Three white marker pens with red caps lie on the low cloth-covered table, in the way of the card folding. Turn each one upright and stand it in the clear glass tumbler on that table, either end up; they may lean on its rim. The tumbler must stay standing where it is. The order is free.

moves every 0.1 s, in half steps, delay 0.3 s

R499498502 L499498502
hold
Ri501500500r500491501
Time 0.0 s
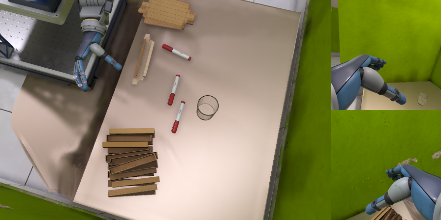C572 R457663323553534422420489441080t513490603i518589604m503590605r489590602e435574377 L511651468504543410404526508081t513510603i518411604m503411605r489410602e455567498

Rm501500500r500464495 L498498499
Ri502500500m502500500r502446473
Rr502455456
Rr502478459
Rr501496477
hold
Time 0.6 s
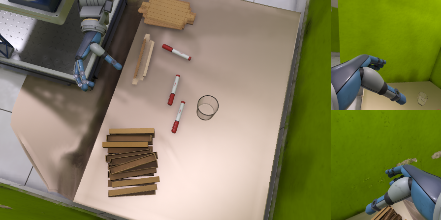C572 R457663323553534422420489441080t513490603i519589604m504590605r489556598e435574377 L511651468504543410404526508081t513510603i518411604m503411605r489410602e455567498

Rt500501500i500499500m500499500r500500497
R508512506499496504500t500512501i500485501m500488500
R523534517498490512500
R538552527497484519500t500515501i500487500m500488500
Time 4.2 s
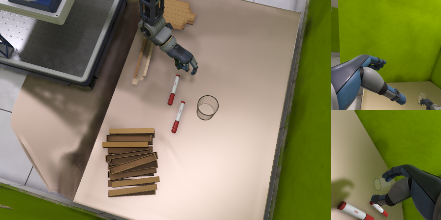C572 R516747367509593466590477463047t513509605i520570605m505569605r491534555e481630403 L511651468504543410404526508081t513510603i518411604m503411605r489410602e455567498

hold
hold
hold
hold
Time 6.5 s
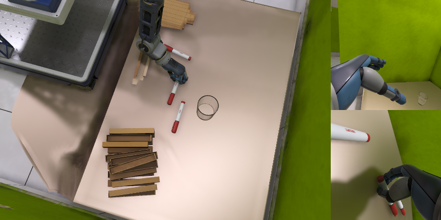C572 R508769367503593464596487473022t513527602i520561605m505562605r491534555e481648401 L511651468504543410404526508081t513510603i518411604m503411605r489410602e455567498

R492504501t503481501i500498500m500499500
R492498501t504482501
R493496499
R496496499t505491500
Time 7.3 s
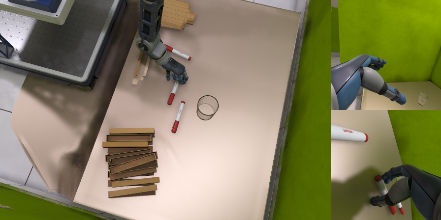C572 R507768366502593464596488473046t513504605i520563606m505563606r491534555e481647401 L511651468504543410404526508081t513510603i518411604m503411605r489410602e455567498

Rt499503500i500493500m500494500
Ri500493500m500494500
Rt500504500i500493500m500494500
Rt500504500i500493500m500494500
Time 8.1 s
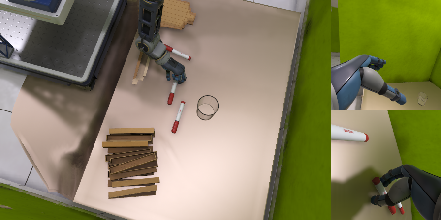C572 R507768366502593464596488473029t512509605i520549606m505551606r491534555e481647401 L510651468504543410404526508081t513510603i518411604m503411605r489410602e455567498

Rt500508500i500493499m500494500
Rt500507500m500495500
Rt500502500i500501500
Rt501510498i498497499m500496497
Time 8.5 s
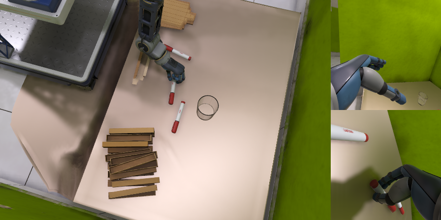C572 R507768366502593464596488473015t512515605i520541605m505544606r491534555e481647401 L511651468504543410404526508081t513510603i518411604m503411605r489410602e455567498

Rt502519496i497495498m499494496r500500498
Rt503525493i497492496m499491494
R500496500t502523494i497491496r500500497
R500482500t502524494i496488495m498489495
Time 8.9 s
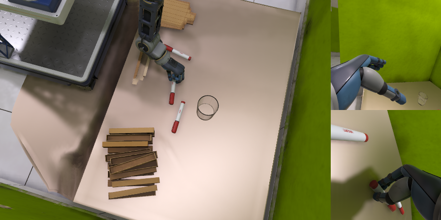C572 R507768366502593464596488473013t512516605i520540605m506542606r491534555e481647401 L511651468504543410404526508081t513510603i518411604m503411605r489410602e455567498

R501462498r500500498
R504440495503500500500m497488494r500500498e496440486
R508424491507500498500
R511410483515504492500t504525493i495492496r500500498
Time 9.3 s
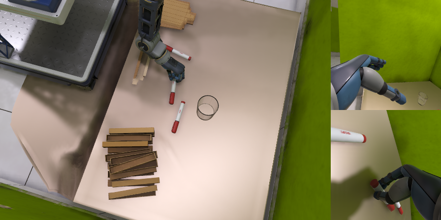C572 R507765366502593464596488473010t512518605i522540605m507543606r491534552e481643401 L511651468504543410404526508081t513510603i518411604m503411605r489410602e455567498

R514406478524508487500
R516410474531508485500i495491496m500490494r500501498
R518422473534508484500
R519432471534510484500t502524493i495488495r500501498
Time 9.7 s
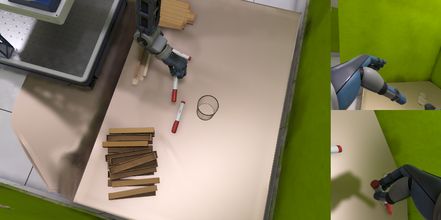C572 R509749364505596472595486471010t512517605i521540605m504541606r491534550e479630396 L511651468504543410404526508081t513510603i518411604m503411605r489410602e455567498

R519438471534510484500
R519444471534508481500
R520448470534508481500
R519452469534510481500m499491495r500501499
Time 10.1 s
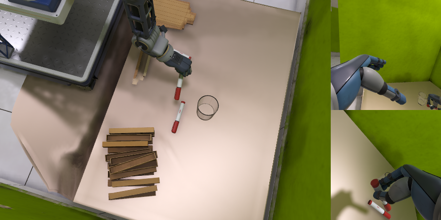C572 R514733359515599495590484460010t513518605i520541605m505541605r491535548e469613379 L511651468504543410404526508081t513510603i518411604m503411605r489410602e455567498

R520456470533510483500
R520460470533508483500
R520464470535508483500
R521468468535510483500
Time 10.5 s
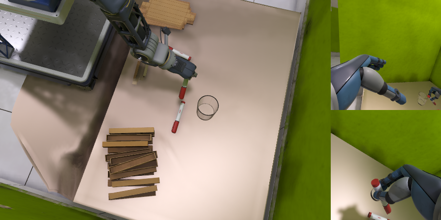C572 R518723353528594518585484450010t513518605i519541605m505541605r491536547e455608362 L511651468504543410404526508081t513510603i518411604m503411605r489410602e455567498

R523472467533510483500t500524493m500492496
R523474467533508483500
R523478467534508481500
R526484467534508481500
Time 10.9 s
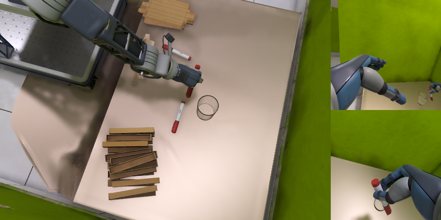C572 R525714347543581540579489440010t513518605i519541605m503540605r491536547e438614344 L510651468504543410404526508081t513510603i518411604m503411605r489410602e455567498

R527488465533508483500
R523494470527508486500
R518498476520506488500
R517498480516504490500t500524493m502491495e474578491 Le500502500
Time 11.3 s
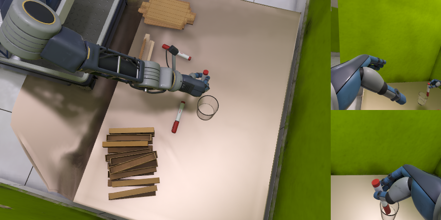C572 R531710340554563556574495433010t512518605i519541605m502540605r491536547e423632332 L510651468504543410404526508081t513510603i518411604m503411605r489410602e455567498

R515504476515506492500e494550500 Le500502500
R521510476516506490500e531510510
R522516474518506491500t500524493m498493496e548498514
R514508483511502493500t500521494i498490496m498494496
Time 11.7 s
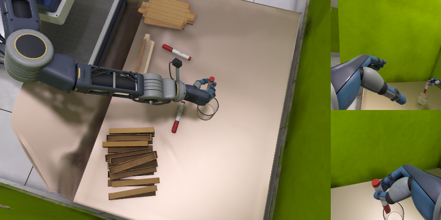C572 R535710335561551561571500429010t511518605i519541605m507541606r491536547e417649329 L510651468504543410404526508081t513510603i518411604m503411605r489410602e455567498

Rt501518496i499492497m498494497
Rt503517496m497493496
Rm497491495
Rt505517496i498494497
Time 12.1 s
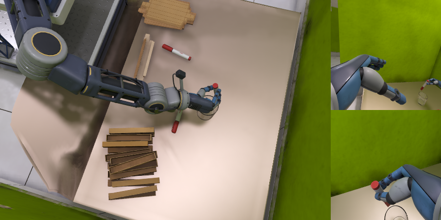C572 R538712331565542563569502428010t508519604i519540605m507543606r491536547e423649331 L510651468504543410404526508081t513510603i518411604m503411605r489410602e455567498

hold
R500504500502500504500
R501516498504500508500t504518496m501493497
R504526498506500515500
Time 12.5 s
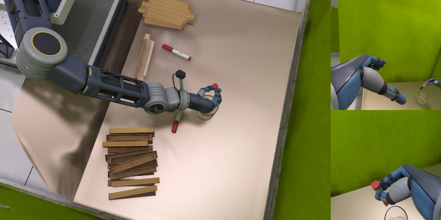C572 R538712331565543563569502428010t509518605i520540605m504542606r491536547e423649331 L510651468504543410404526508081t513510603i518411604m503411605r489410602e455567498

R505530497508500522500
R508530494510500529500t505519495m498493495
R508536491511502533500
R509548492510502529500
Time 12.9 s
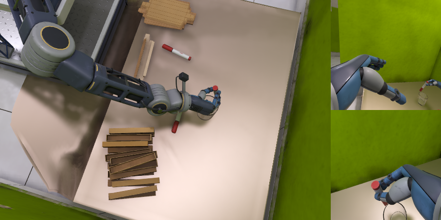C572 R539718331560547565568513428010t509518605i520539605m507541606r491536547e431644335 L511651468504543410404526508081t513510603i518411604m503411605r489410602e455567498

R511564496506500515500t505519496m500494498
R510570501502500507500m501495498
R508564499
R507548501m500494497
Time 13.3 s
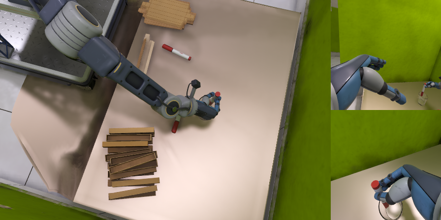C572 R541729329550553568564530430010t510518605i520540605m504541605r491536547e447644344 L510651468504543410404526508081t513510603i518411604m503411605r489410602e455567498

R503536500e502546507
R503520500
R498508499
hold
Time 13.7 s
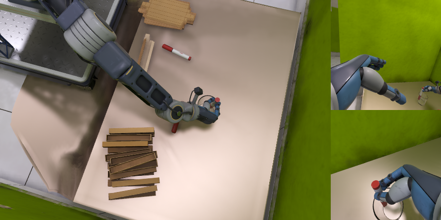C572 R542741329550553569564531430010t511518605i520540605m506541606r491536547e450656347 L510651468504543410404526508081t513510603i518411604m503411605r489410602e455567498

R499498502t505519495
hold
Rt503510498i499497499m499497498
Rt499500500i500500501m500499500
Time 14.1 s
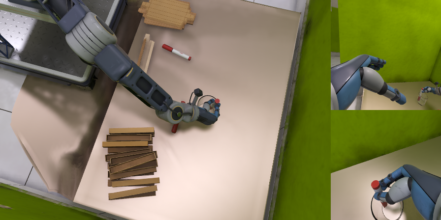C572 R542742329550553568564531429010t511518605i520540605m506541606r491536547e450657347 L511651468504543410404526508081t513510603i518411604m503411605r489410602e455567498

Rt499498500i500502501m500502500
Rt500496500i499503501m500505500
Rt501492499i499512501m500517499r500499502
Rt502486499i500526500m500525499r500498505
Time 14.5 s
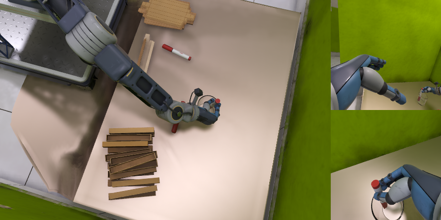C572 R542742329550553568564531429012t510516605i521541605m506541606r491536547e450657347 L510651468504543410404526508081t513510603i518411604m503411605r489410602e455567498

Rt501493500i500520500m500519500r500498506
Rt501501500i500515499m500511500r500499505
Rt501507500r500500504
Rt501507500r500500503
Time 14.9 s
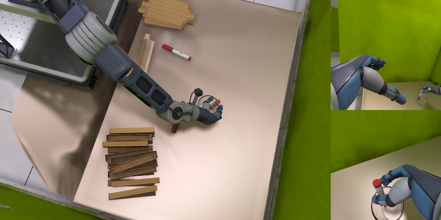C572 R542742329550553568564531429044t512505604i520561606m506562605r491534551e450657347 L510651468504543410404526508081t513510603i518411604m503411605r489410602e455567498

hold
Rt500502500
hold
hold
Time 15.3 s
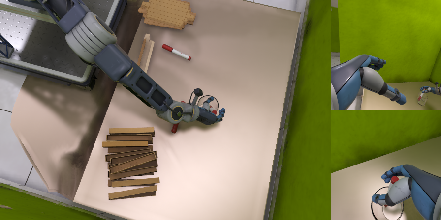C572 R542742329550553568564531429040t513512604i520565605m506566605r491534555e450657347 L510651468504543410404526508081t513510603i518411604m503411605r489410602e455567498

R487476484
R473456467498498499500
R459450452487490500500
R447460451477482499500t500496500i500504500m500504500
R440474450472478500500
R436492454470478501500
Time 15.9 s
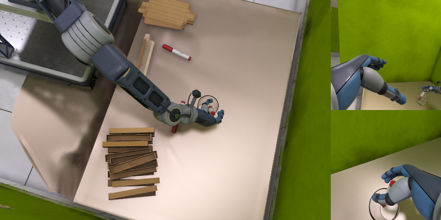C572 R540738326550553568564530430040t513513604i520565605m506566605r491534555e448653345 L510651468504543410404526508081t513510603i518411604m503411605r489410602e455567498

R438504458470476498500e461496478
R439512464470476498500e460504476
R440520468470476498500e461508481
R441526471469476500500
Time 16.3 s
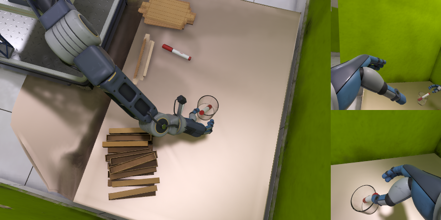C572 R527733315540566563574517435047t513509604i520569605m506569605r491534555e442646340 L510651468504543410404526508081t513510603i518411604m503411605r489410602e455567498

R443532475470478501500
R447534479472478500500
R452540486470478498500
R458546494470478498500
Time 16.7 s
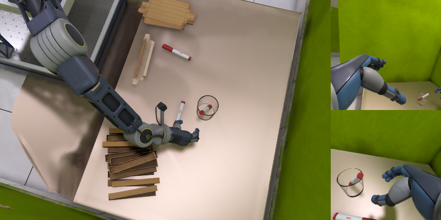C572 R514738307530579553585503447047t513509604i520569605m506569605r491534555e433647336 L510651468504543410404526508081t513510603i518411604m503411605r489410602e455567498

R471546507476482501500
R486544517482486500500
R495526512490492499500
hold
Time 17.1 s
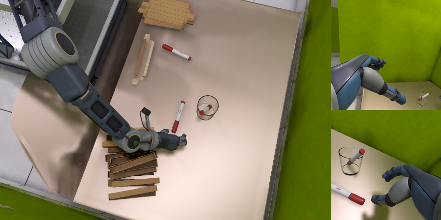C572 R503749303523590536593491464047t513509604i520569605m506569605r491534555e426653333 L510651468504543410404526508081t513510603i518411604m503411605r489410602e455567498

hold
hold
R504508517e493508499
R509522533
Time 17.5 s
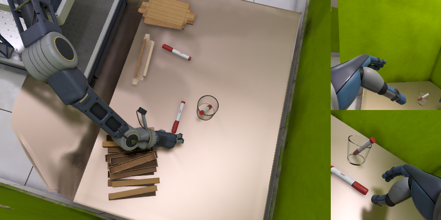C572 R501754305521592532595489469047t513509604i520569605m506569605r491534555e426655333 L510651468504543410404526508081t513510603i518411604m503411605r489410602e455567498

R512534542
R513540540
R510540532
R505540522t500506500i500495500m500495500
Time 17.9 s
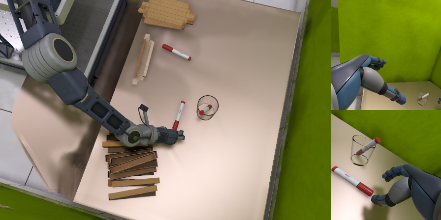C572 R503758311521592532595489470047t513509604i520569605m506569605r491534555e425658333 L510651468504543410404526508081t513510603i518411604m503411605r489410602e455567498

R502532513
R503524505t500506500i500495500
R500512503t500502500i500499500m500499500
Rt500508499i500496499m500496499r500500499
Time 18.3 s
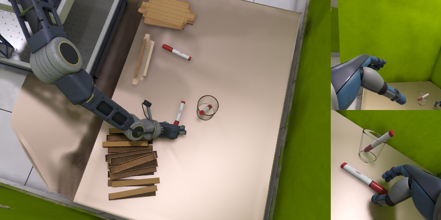C572 R505767316521592532595489470041t513512604i520566605m506566605r491534555e426666335 L510651468504543410404526508081t513510603i518411604m503411605r489410602e455567498

Rt500503500i500498500m500498500r501500500
Rt501510498i500494499m499495499r500500498
Rt500497501i500500501m500500501r500500501
Rt500503500i500496500m500496500
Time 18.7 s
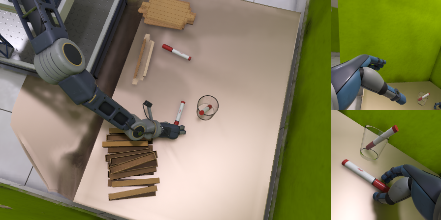C572 R505769316521592532595489469031t513519604i520562605m506563605r492534555e427667336 L510651468504543410404526508081t513510603i518411604m503411605r489410602e455567498

Rt499501501i500497501m500496501
Rt500504500i500495500
Rt500504500i500495500m500495500
Rt500504500i500494500m500495500
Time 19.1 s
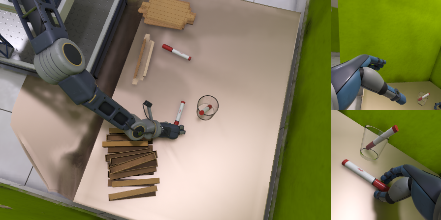C572 R505769316521592532595489469026t513521604i520559605m505559605r492534556e427667336 L510651468504543410404526508081t513510603i518411604m503411605r489410602e455567498

Ri500494500m500495500
Rt500504500i500494500m500495500
Rt500501499i500498499m500499499
Rt501509497i499496498m500497498r500500499
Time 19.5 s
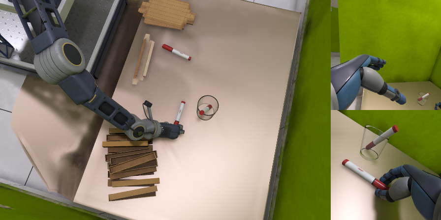C572 R505769316521592532595489469018t513524604i520554606m505554605r492534556e427667336 L510651468504543410404526508081t513510603i518411604m503411605r489410602e455567498

Rt501516495i499493497m500494497r500500497
Rt502520493i498491496m499492496
Rt502518494i498490497
Rm499491497r500500498e519492505
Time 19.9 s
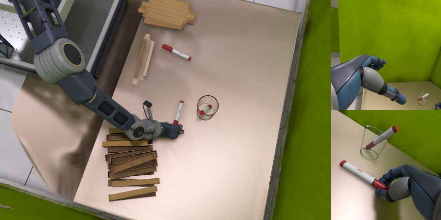C572 R505769316521592532595489469013t513526604i520552605m505552605r492534555e427667336 L510651468504543410404526508081t513510603i518411604m503411605r489410602e455567498

Rr500500498e529486509
Rm500492497r500500498e535486511
R500498500r500500498e535488514
Re534490516
